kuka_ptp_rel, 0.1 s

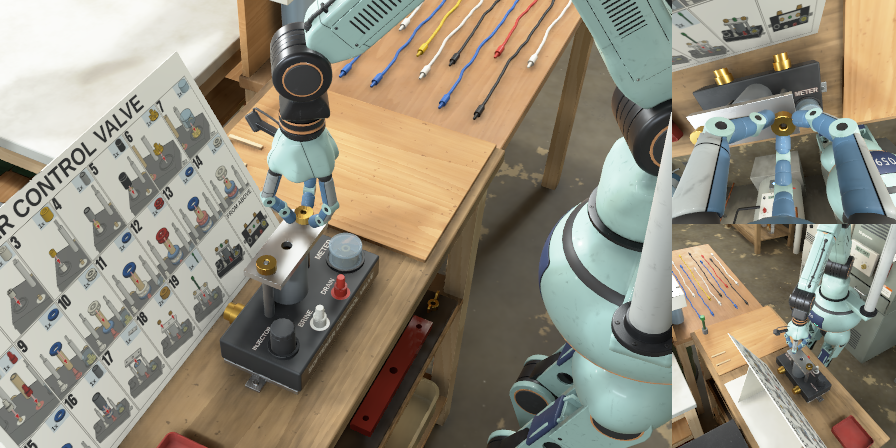R joints -30 23 108 -3 45 166, 402 233 164, 0 0 -100, -69 -72 0, 22, tips 0 -20 146, 16 10 146, -17 9 147. Torso joints 309. Base. Camera -49 1047 1067, 31 -63 -71, -89 -45 1

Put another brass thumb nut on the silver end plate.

PTP_REL {A1 0.04, A2 0.10, A3 -0.21, A4 0.02, A5 0.11, A6 -3.54}
GRIP(26.9)
SET_thumb({thumb_x 0.0, thumb_y -1.6, thumb_z 0.1})
SET_index({index_x 1.1, index_y 0.4, index_z 0.1})
SET_middle({middle_x -0.8, middle_y 1.1, middle_z 0.2})
